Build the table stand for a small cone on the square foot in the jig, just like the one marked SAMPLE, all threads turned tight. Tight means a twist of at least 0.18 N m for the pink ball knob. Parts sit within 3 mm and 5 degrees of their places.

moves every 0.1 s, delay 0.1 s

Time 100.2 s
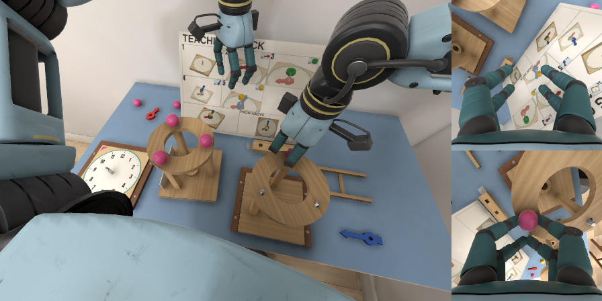C559 R533578299494600505436500423022t518483631i519521631m481505627r481495627e599510253 L506566346501600500459500591042t519529631i519471631m481471631r481529631e434517318 E521558

R499499498500493500500t501521491i498466483m500482489
R499499498500491500500t500511496i499483494m500491495r500509495
R499499498t499500500i500501500m500501500r500499500
R499499498501496500500t500498500i500503500m500502500r500498500
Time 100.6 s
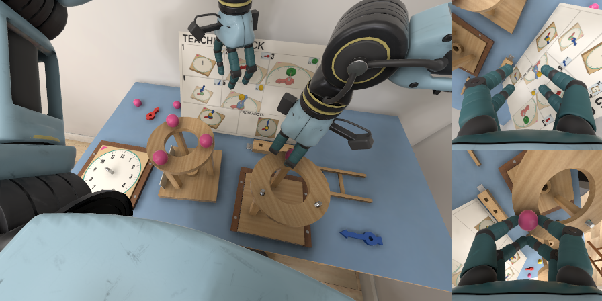C559 R533578299494600505440500420022t519483631i519521631m481505627r481495627e599511254 L506566346501600500459500591042t519529631i519471631m481471631r481529631e434517318 E521558

Rt500496500i500504500m500504500r500496500
R500499499500498500500t500489500i500510500m500515502r500485502
R500499499t500488500i500508500m500517503r500483503
Rt500493500i500503500m500516503r500484503
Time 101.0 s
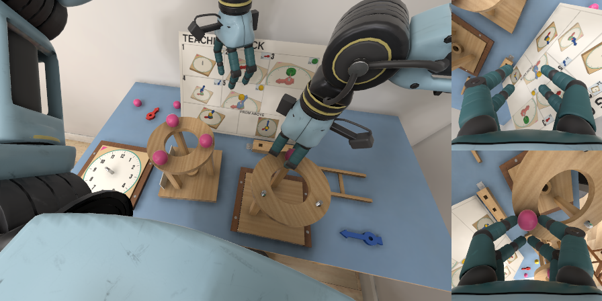C559 R533578298494600505443500418032t518478631i519526632m481511628r481490628e599511253 L506566346501600500459500591042t519529631i519471631m481471631r481529631e434517318 E521558

R500499499t500499500i500498500m500510502r500490502
Rm500506501r500494501
hold
Ri500499499
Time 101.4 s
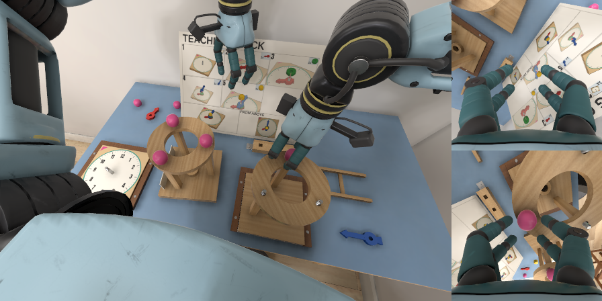C559 R533578298494600504444500417042t518471631i519529632m481526631r481474631e599511254 L506566346501600500459500591042t519529631i519471631m481471631r481529631e434517318 E521558

hold
Rt500502499i500498499m500499500r500501500
Rt500513500i500488500m500488500r500511500
R500500499
R500501499501501501500t500512500i500489500m500488500r500511500
Rt500504498i500493498m500494498r500506498
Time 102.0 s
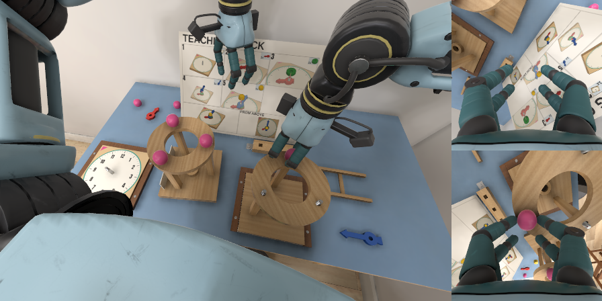C559 R533578299494600504444500417025t518480632i519521631m481520631r481480631e599511254 L506566346501600500459500591042t519529631i519471631m481471631r481529631e434517318 E521558

R500501499501502500500t501514493i500478490m500482491r500518492
R500501499500503500500t501522488i500465480m500472482r500528483
R500500500500505500500t500524488i500464479m500473483r500527483
R500500500500508500500t500527487i500462478m500478486r500522486
